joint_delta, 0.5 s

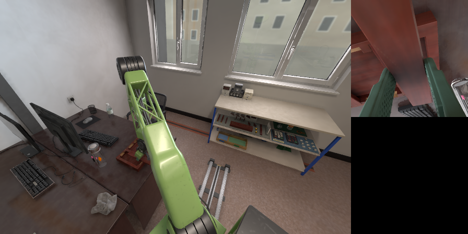R joints 18 54 137 -28 -32 -9, 672 -132 111, 37 14 -92, -31 95 2, 39. Torso joints 801. Base. Camera 3 133 979, 58 -58 -58, -71 -71 0

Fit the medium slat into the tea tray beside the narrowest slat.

R462532379336584723491 B500500500
